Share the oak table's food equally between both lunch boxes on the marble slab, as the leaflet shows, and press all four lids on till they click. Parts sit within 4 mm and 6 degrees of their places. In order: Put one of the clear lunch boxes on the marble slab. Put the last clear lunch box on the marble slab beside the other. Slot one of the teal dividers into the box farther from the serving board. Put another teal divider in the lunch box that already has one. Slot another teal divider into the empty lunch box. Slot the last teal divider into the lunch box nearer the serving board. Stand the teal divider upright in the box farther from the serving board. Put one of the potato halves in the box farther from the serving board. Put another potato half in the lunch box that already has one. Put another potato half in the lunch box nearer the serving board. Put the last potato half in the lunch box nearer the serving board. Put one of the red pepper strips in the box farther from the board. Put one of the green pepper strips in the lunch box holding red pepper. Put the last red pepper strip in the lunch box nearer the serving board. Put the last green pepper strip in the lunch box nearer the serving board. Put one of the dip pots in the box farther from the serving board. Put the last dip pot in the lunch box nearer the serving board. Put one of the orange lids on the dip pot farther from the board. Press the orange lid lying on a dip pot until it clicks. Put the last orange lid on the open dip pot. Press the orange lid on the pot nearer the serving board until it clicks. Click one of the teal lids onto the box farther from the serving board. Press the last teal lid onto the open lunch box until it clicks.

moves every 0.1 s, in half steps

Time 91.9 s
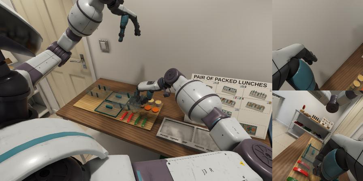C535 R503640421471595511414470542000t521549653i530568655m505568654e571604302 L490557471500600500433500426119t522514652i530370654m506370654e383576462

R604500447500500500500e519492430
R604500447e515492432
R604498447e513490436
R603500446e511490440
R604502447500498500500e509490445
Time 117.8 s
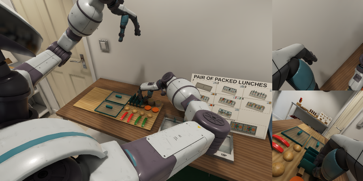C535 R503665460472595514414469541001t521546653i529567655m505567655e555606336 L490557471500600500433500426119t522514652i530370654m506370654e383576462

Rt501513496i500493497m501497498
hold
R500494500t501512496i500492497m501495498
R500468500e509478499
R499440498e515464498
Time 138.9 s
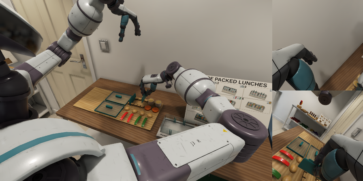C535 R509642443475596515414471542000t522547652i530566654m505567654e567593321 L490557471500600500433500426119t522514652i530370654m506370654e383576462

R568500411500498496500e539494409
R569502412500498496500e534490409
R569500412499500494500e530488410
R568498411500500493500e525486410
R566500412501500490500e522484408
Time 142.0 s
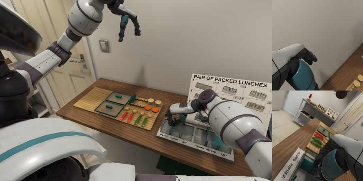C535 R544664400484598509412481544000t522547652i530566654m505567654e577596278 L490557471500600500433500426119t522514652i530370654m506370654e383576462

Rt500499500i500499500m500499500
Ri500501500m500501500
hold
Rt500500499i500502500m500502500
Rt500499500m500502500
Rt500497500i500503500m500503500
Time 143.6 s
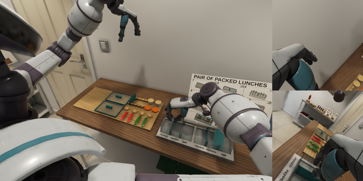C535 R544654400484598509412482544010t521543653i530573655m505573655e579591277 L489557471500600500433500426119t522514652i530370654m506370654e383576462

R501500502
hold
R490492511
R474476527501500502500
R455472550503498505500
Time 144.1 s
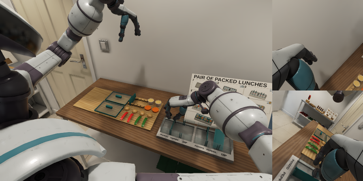C535 R542652403483598509412481544010t521543654i530573655m505573655e579591279 L490557470500600500433500426119t522514652i530370654m506370654e383576462

R442484570502498508500e492506565
R434498581502500508500e488510577
R432500585503500505500e483514580
R431500583503500505500e480518580
R430500582504500507500e477516582
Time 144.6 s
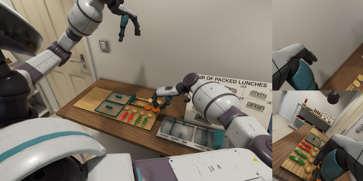C535 R524650423477597511413475543010t521543654i530573655m505573655e575594299 L490557471500600500433500426119t522514652i530370654m506370654e383576462

R430502582e474516581
R429500584505500504500e469512581
R429500584e466512583
R429498584502500503500e462508584
R429500584e457506584
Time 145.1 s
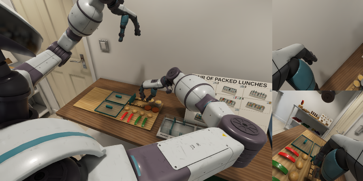C535 R506650445473596512414471542010t521543654i530573655m505573655e566597322 L490557471500600500433500426119t522514652i530370654m506370654e383576462

R431502583503502501500e454504583
R432506581e451504578
R435512579e447508576
R446522565e450514565
R464540545e460522543
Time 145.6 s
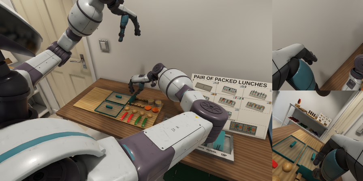C535 R488652466473595513414470542010t521543653i530573655m505573655e553599343 L489557471500600500433500426119t522514652i530370654m506370654e383576462

R482538525503500501500e476520522
R495522508
hold
hold
hold
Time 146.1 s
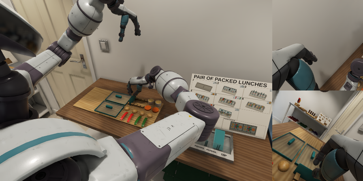C535 R486657469472595514414469541010t521543653i530573655m505573655e550602345 L490557471500600500433500426119t522514652i530370654m506370654e383576462

R500516500
R500532500
R500540500
R500534500
R500520500
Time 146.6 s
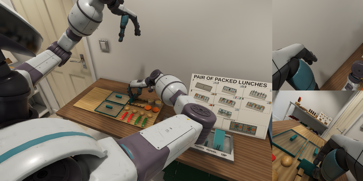C535 R486664469472595514414469541010t521543653i530573655m505573655e548606345 L490557471500600500433500426119t522514652i530370654m506370654e383576462

hold
R500500500
Rt500503500i500498500m500498500
Rt500506500i500495500m500495500
hold
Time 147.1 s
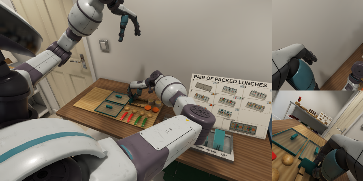C535 R486665469472595514414469541006t521545654i530571655m505572655e547607345 L489557471500600500433500426119t522514652i530370654m506370654e383576462

Rt500506500i500495500m500495500
Rt500501500i500498500
Rt500505498i499497499m501499499
Rt501510496i499494497m501498498
Rt501513495i499493497m501497498
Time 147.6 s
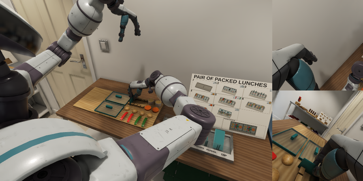C535 R486665469472595514414469541000t521548653i530568655m506569654e548607345 L489557471500600500433500426119t522514652i530370654m506370654e383576462

hold
R500494500
R500470500e510478501
R500440500e516462500
R501420497e520454498
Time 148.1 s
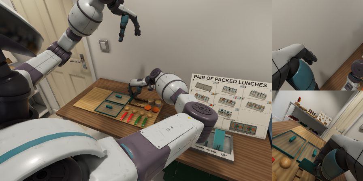C535 R486659469472595514414469541000t521549653i529568654m506568654e549603345 L490557471500600500433500426119t522514652i530370654m506370654e383576462

R505418490e521456492
R525428471
R547444453
R561470435e552484434
R570486426499500498500
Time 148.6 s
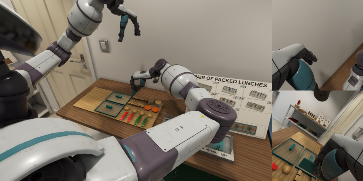C535 R494643460473595514414469542000t521549653i529568654m506568654e559594336 L489557471500600500433500426119t522514652i530370654m506370654e383576462

R574496421
R574498421e544500418
R574500421e539496418
R574500421499500498500e535492418
R574500421500500496500e532492418
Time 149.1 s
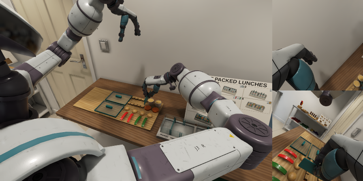C535 R513642439475596515414471542000t521549653i529568654m506568654e571593313 L489557471500600500433500426119t522514652i530370654m506370654e383576462

R574500421e529492420
R571500420500498496500e524492420
R572498422499498494500e522488419
R572498422499500491500e520486420
R571500420499500491500e517486420
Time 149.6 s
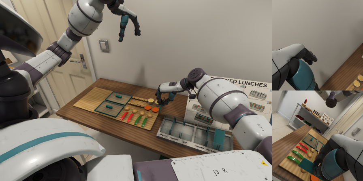C535 R533642418480597515412475542000t521549653i529568654m506568654e577590291 L490558471500600500433500426119t522514652i530370654m506370654e383576462

R572496422499500491500e513484420
R572498422499500491500e508484420
R570504423499500491500e505486422
R566512428499500491500e502488429
R549528445499500494500e500498449
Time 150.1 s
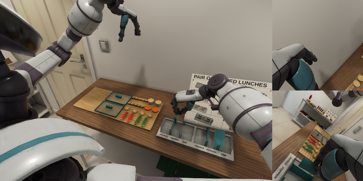C535 R552642398488598517411482542000t521549653i529568654m506568654e579587270 L490557471500600500433500426119t522514652i530370654m506370654e383576462

R530538468500500496500
R513530487
hold
R498500501
hold
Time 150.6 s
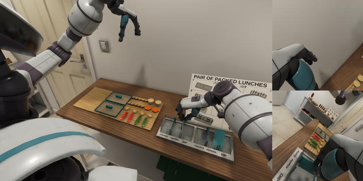C535 R556648393490598517411484542000t521549653i529568654m506568654e579588266 L490557471500600500433500426119t522514652i530370654m506370654e383576462

hold
hold
R500512500498500497500
R499522498497500495500
R497520499495500496500
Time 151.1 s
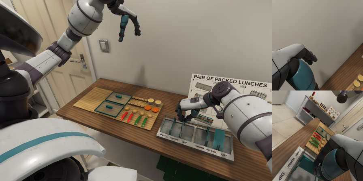C535 R556650393492599515410486542000t521549653i529568654m506568654e579588267 L490557471500600500433500426119t522514652i530370654m506370654e383576462

R499514498493500500500
R501514502490500503500
R502520503490500506500
R503524505491500505500
R504528507492500502500
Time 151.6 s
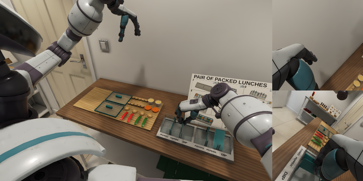C535 R556654394489599508411487543000t521549653i529568654m506569654e579590271 L490557471500600500433500426119t522514652i530370654m506370654e383576462

R502536503e499508514
R500540500e498508508
R500534500t503510497i500493497m500496498
R500522500
R499514498
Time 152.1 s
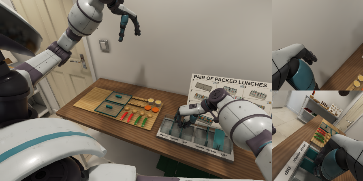C535 R556663394489599506411488543000t521549653i529568654m506568654e578593274 L490557471500600500433500426119t522514652i530370654m506370654e383576462

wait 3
Rt501505498i500497499m500498499
Rt501500500i500500501m500499500
Rt500499500i500501500m500501500
hold
R500500500t500499500i500501499m500502500
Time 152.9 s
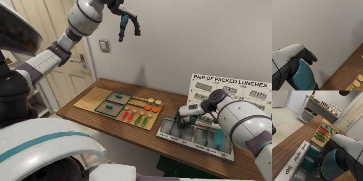C535 R556664394489599506411488543002t521547653i530569654m506569654e578593274 L490557471500600500433500426119t522514652i530370654m506370654e383576462

Ri500502500m500502500
Rt501497500i500503500m500503500
hold
Ri500501500
Ri500501500m500501500
R500488500t500499500
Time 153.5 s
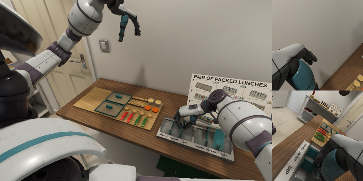C535 R556664394489599506411488543007t522544653i530572654m506572654e578593274 L489557471500600500433500426119t522514652i530370654m506370654e383576462

R500468500m500501500
R500454500
R498454501i500501500
R498466501e503482498
R500484500
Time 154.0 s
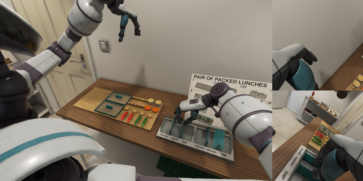C535 R556654394490599506411488543009t522543653i530573654m506573654e579590273 L489557471500600500433500426119t522514652i530370654m506370654e383576462

Rt500499500
hold
hold
R500498500t500498500i500503501m500499500
Rt499487503i499517504m500492493
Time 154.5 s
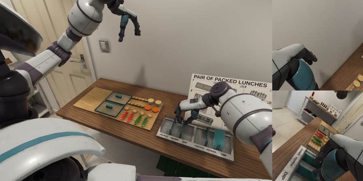C535 R556654394489599506411488543012t521542653i530575655m506573654e579589273 L490557471500600500433500426119t522514652i530370654m506370654e383576462

Rt499467503i496536503m502479471
Rt500457501i494547499m502480450
Rt501456496i493540495m502492451
Rm501500470
hold
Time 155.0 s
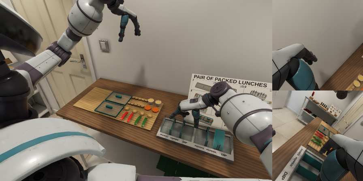C535 R556654394489599506411488543081t521489653i522627654m508554597e579589273 L490557471500600500433500426119t522514652i530370654m506370654e383576462

Rm500500495
hold
hold
R502494499
R506484499
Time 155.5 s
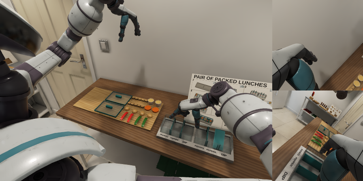C535 R556653394489599506411488543084t522486652i522628653m508554593e579589273 L490557471500600500433500426119t522514652i530370654m506370654e383576462

R516480495
R525484492t500503501i500499500
R533492489
R540496490t500505501i500499500
R542498489i499500500
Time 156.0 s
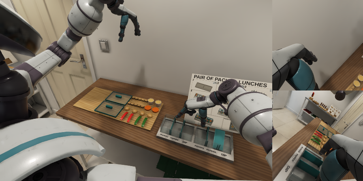C535 R564650391489599506411488543077t522491653i522622655m508554593e579588271 L490557471500600500433500426119t522514652i530370654m506370654e383576462

R542498489e501492495
R540498490501500497500t500504500i500499499e502490496
R542498489t499504501i500498501m500500499e501490495
R542502489501500497500t499501500i500501500m500501500
R542502489t500503500i500499500
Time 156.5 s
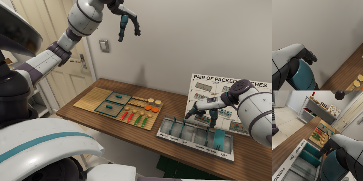C535 R576649388490599507411488543073t521495653i521623655m508554593e580586270 L489557471500600500433500426119t522514652i530370654m506370654e383576462

R540502490501500497500t500504500i500496500
R540500490500500496500t500505500
R542500489501502495500t500504500i500495500
R541498487501502495500t500504500
R541500487501500495500t500504500i500494500
